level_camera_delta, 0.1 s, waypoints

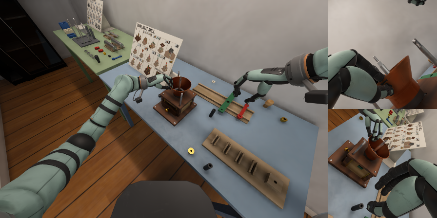R 248 252 237, 1 100 1, -58 0 82, 21, tips 13 23 104, 18 57 105, 3 56 105. L 31 356 398, 73 67 14, -64 74 -21, 0, tips 12 -34 104, 16 -42 105, 4 -45 104. Base. Head 0 43. Camera 514, 0 80 60, 100 0 0

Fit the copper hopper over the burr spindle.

R500500500501499500501t500501500m500500500 L500508500501499500500t505476488i501514494m500507496 B500500500 E499499
